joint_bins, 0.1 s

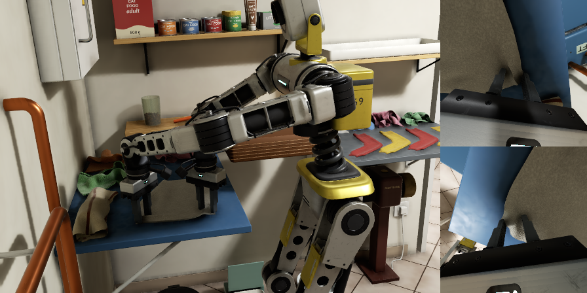R joints 60 9 -84 97 61 -94 39, 350 38 16, 0 0 -100, 72 -69 0, 35. L joints 80 9 -100 57 88 -75 -166, 537 48 16, 0 -1 -100, 58 81 0, 34. Torso joints 444. Base. Camera 452 1213 588, -12 -94 -31, -99 14 -5

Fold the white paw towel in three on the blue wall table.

128 128 128 128 128 128 128 79 128 128 128 128 128 128 128 79 128 128 128 128
